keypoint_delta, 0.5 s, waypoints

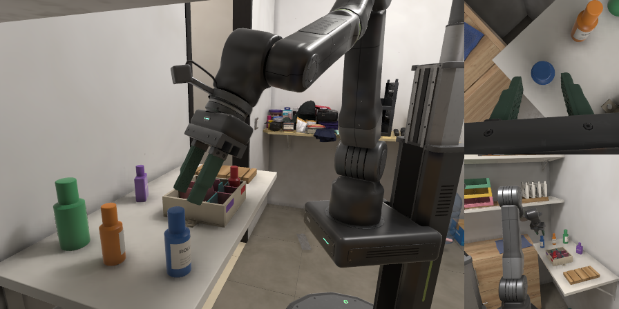R -64 151 381, -42 87 -26, -53 0 85, 45. Camera 284, 0 25 97, 100 0 0

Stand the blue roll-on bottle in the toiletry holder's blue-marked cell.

R480540489
